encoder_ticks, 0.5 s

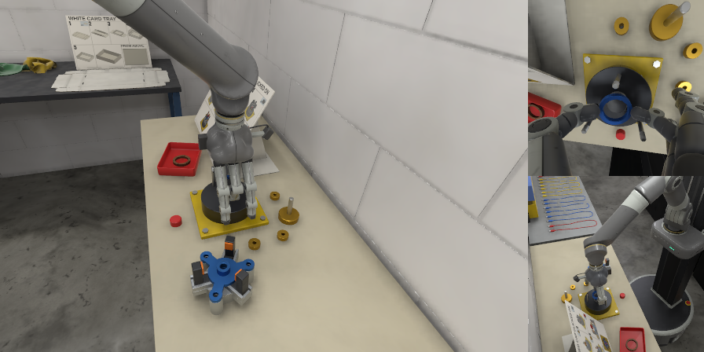R joints -18 36 -18 96 6 58 84, 642 75 84, 3 10 -99, -33 -94 -10, 47, tips 0 -37 158, 30 100 174, 0 33 161, -30 100 174. Torso joints 755. Camera 337 -386 523, 54 59 -60, 77 -64 7
1845,2457,1847,3141,2114,2704,3000,47,0,-37,158,30,100,174,0,33,161,-30,100,174,755

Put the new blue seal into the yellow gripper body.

1846,2458,1849,3145,2119,2695,2999,32,0,-34,158,30,100,174,0,27,159,-30,100,174,755
